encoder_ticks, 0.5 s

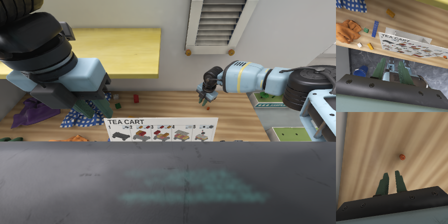R joints 97 27 -114 69 -86 63 -85, 556 -216 57, -1 0 -100, -80 -60 1, 18. L joints 125 45 -76 136 -59 98 96, 262 162 402, -1 0 -100, 0 -100 0, 35. Torso joints 491. Base. Head 0 57. Camera 122 0 621, 54 0 -84, 0 -100 0
3154,2356,752,2835,1074,2763,1082,18,3467,2557,1183,3598,1381,3162,3139,35,491,0,0,2048,2049,2696

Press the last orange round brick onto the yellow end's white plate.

3155,2358,751,2840,1071,2762,1086,18,3468,2557,1184,3601,1382,3162,3142,35,491,-3,0,2048,2049,2695
